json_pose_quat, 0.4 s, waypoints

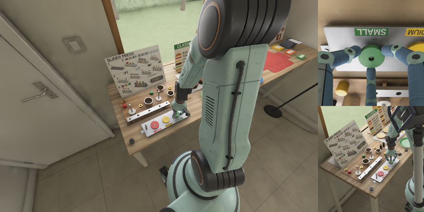R 305 -125 37, -1 0 -100, 53 85 -1, 41, tips 0 -27 146, 25 14 146, -26 15 146. Base. Head -30 55. Camera 34 174 670, 50 -29 -82, -50 -87 0
{"arm": {"position": [0.305, -0.125, 0.037], "rotation": [0.003, -0.276, -0.961, 0.003], "gripper": 0.041, "thumb": [0.000, -0.027, 0.146], "index": [0.025, 0.014, 0.146], "middle": [-0.026, 0.015, 0.146]}, "base": [0.000, 0.000, 0.000], "head": [-0.524, 0.955]}

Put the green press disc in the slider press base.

{"arm": {"position": [0.305, -0.125, 0.029], "gripper": 0.026, "thumb": [0.000, -0.021, 0.144], "index": [0.017, 0.010, 0.143], "middle": [-0.017, 0.011, 0.143]}, "base": [0.000, 0.000, 0.001]}
